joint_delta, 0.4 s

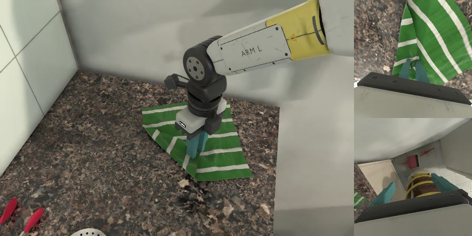R joints -33 20 0 94 -8 71 35, 508 70 1123, 0 0 -100, 0 -100 0, 110. L joints 24 31 -38 100 13 48 0, 386 585 926, -6 3 -100, 90 -42 -6, 18. Camera -31 473 1537, 61 24 -76, 37 -93 1

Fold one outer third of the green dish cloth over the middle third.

L485508493493490506518499
